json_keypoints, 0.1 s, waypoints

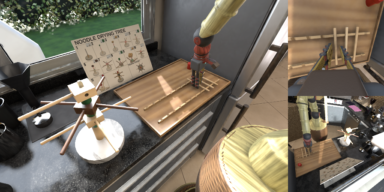R 482 -227 39, 1 -23 -97, 6 -97 23, 28. Camera 115 404 536, 61 -43 -67, -58 -81 -1
{"arm": {"points": [480.6, -200.0, 155.9, 480.9, -204.3, 33.6, 483.7, -250.7, 44.6]}}

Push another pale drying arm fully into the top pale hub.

{"arm": {"points": [480.2, -199.1, 152.5, 480.1, -204.1, 30.3, 483.0, -250.5, 41.5]}}
